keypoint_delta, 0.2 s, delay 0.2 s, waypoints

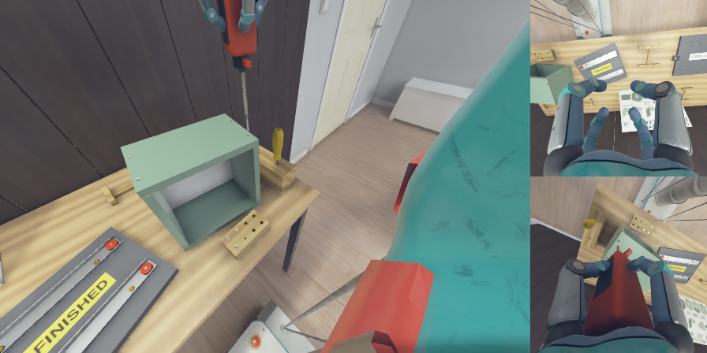R -40 28 343, 0 100 1, -88 0 -47, 34, tips 0 -25 121, 24 0 121, 0 23 122, -24 0 122. L -394 -61 -105, 1 100 -1, -5 -1 -100, 48, tips 0 31 123, 31 0 123, 0 -30 123, -30 0 123. Base. Head -46 46. Camera 461, 0 72 70, 100 0 0

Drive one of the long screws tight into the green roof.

R499516501489500491515500505t500541467i451500448m500451446r550500445 L500500499500500496500500505t500501500i500500500m500499499r499500500 B500500501 E500500
